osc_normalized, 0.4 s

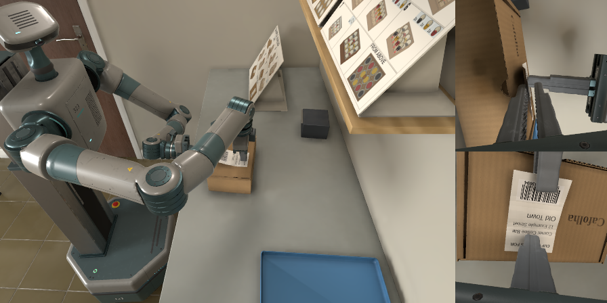R 674 -89 91, 4 21 -98, 18 96 21, 0. L 587 -70 95, 99 -9 -10, 10 -2 99, 12. Base. Camera 629 -848 845, -1 73 -69, 100 -3 -5

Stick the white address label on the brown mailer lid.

[-0.017, 0.004, 0.030, 0.000, 0.000, 0.000, 1.00, -0.164, 0.029, 0.039, 0.000, 0.000, 0.000, 0.81, 0.000, 0.000, 0.000]
